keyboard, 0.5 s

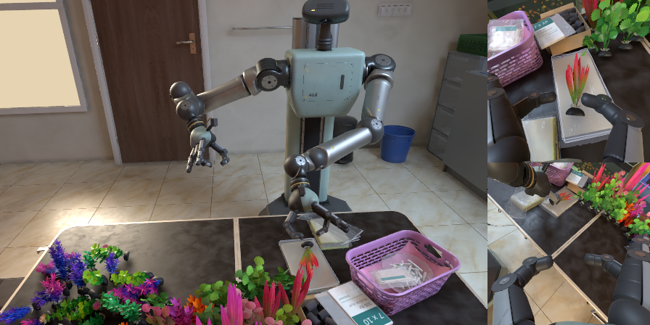R -99 470 993, 46 63 -62, -64 -26 -73, 44, tips 0 -32 129, 23 98 133, 0 30 131, -23 102 129. L 176 604 781, 9 60 -80, -96 25 8, 35, tips 0 27 129, 23 -102 130, 0 -25 130, -23 -103 129. Camera 673, -1 42 91, 100 3 0

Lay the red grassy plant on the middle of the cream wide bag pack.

L> d24 r45 w36 e2 l9
